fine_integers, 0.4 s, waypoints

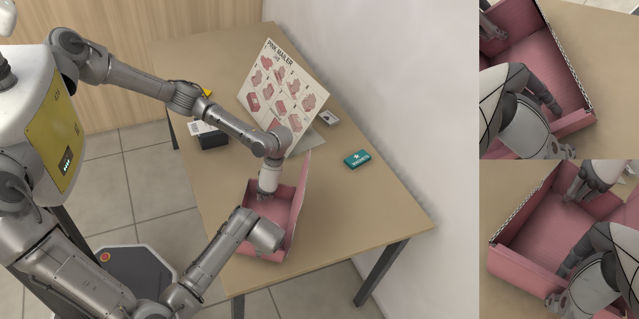R 609 -96 844, -10 -13 -99, 33 93 -15, 9, tips 16 33 133, 17 66 134, 7 48 72, -11 45 63. L 632 134 834, -2 34 -94, 20 92 33, 26, tips 14 -21 134, 16 -80 135, 7 -47 80, -11 -43 71. Base. Camera 519 -635 1884, 3 66 -75, 100 -4 0
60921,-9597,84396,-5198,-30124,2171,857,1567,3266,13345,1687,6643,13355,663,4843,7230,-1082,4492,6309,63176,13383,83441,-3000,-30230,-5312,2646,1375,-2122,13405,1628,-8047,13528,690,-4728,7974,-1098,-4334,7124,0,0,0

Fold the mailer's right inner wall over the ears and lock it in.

60849,-9938,84457,-5205,-30114,2293,0,1774,6449,12033,2133,4249,12331,661,4782,7074,-1082,4593,6219,63135,13355,83468,-3071,-30195,-5316,2624,1369,-2049,13439,1626,-8049,13524,688,-4728,7965,-1096,-4360,7057,-5,-13,-8
